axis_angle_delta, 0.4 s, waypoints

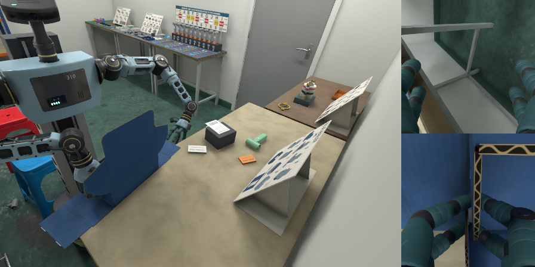R 490 -97 833, 24 5 -97, -19 98 0, 0, tips 18 -2 129, 19 13 131, -19 6 126, -19 -9 127. L 383 375 749, 19 -75 -64, -16 62 -77, 106, tips 19 61 131, 19 -61 131, -19 -61 131, -19 60 132. Base. Camera 1045 -247 1460, -50 64 -58, 75 65 7

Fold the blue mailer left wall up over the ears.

right position: 0.0 0.0 0.0; rotation: 0.83 0.02 -0.55 0.1; thumb: 0.0 0.5 -0.2; index: 0.0 -0.5 -0.2; middle: 0.0 -0.6 -0.3; ring: 0.0 0.6 -0.3
left position: 1.6 -5.0 -1.8; rotation: 0.64 -0.10 0.76 0.7; gripper: 10.6; thumb: 0.0 0.0 0.0; index: 0.0 -0.1 0.0; middle: 0.0 0.0 0.0; ring: 0.0 0.0 0.0
base: 0.0 0.0 0.0
